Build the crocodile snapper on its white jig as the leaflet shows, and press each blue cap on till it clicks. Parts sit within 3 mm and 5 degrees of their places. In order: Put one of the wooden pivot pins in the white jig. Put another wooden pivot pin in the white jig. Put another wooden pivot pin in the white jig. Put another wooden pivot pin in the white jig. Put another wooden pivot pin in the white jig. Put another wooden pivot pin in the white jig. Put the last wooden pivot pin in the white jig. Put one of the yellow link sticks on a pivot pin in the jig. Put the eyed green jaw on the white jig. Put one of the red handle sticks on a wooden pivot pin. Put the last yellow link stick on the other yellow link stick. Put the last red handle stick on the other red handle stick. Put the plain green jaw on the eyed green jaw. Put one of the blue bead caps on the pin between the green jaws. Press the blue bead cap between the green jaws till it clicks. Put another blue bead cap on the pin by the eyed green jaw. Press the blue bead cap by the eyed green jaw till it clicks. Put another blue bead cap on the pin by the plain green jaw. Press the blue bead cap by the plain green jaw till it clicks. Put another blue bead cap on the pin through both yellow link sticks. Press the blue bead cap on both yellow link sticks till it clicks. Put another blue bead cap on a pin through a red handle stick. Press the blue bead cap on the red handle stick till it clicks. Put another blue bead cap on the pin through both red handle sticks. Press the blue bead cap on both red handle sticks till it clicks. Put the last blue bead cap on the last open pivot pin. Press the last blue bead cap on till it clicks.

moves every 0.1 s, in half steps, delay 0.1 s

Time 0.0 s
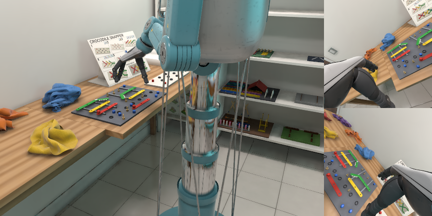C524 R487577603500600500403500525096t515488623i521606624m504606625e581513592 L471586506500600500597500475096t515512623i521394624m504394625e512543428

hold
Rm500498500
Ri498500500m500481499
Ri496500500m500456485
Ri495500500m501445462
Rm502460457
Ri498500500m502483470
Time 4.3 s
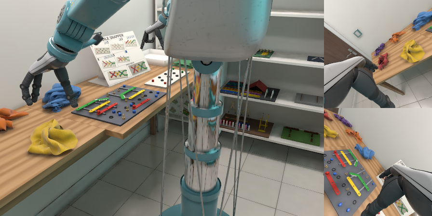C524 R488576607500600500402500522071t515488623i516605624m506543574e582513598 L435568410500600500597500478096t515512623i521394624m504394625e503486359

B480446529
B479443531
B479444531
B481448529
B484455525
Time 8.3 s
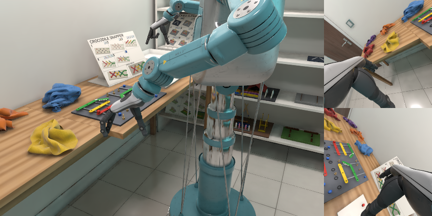C524 R493576638500600500400500506071t515488623i516606624m506543574e587537653 L473607435500600500600500494096t515512623i521394624m504394625e549523396

Re493534505 L500544500e496538499
Re491534505 L500542500e494536498
Re491536505 L500542500e494536498
Re489536507 L500542500e493536499
Re488536506 L500542500e491534498
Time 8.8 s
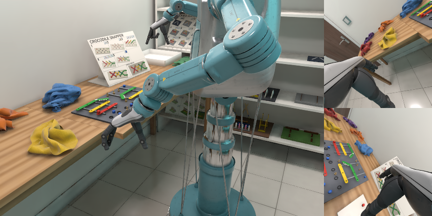C524 R493576638500600500400500506071t515488623i516606624m506543574e585546654 L473618435500600500600500494096t515512623i521394624m504394625e548533396

Re488536506 L500542500e491532498
Re487534507 L500538500e491532498
R500502500e484534507 L500536500e494530498
Re484534507 L500534500e496532499
Re485528506 L500532500e500534500
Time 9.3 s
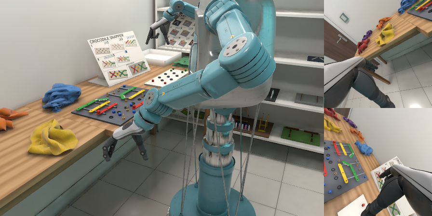C524 R493576638500600500400500506071t515488623i516606624m506543574e581555656 L473628435500600500600500494096t515512623i521394624m504394625e546541396

Re488522506 L500528500e506536502
Re489518504 L500524500e509536502
Re489518504 L500522500e510534503
Re490516502 L500520500e510530503
Re493512502 L500518500e510528503
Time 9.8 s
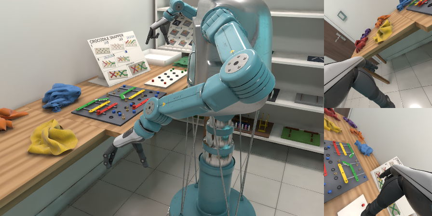C524 R493576638500600500400500506071t515488623i516606624m506543574e578560657 L473634435500600500600500494096t515512623i521394624m504394625e548550396

R500502500e495508503 L501514498e510524503
Re496506502 L501510498e510522503
Le510516503
hold
hold
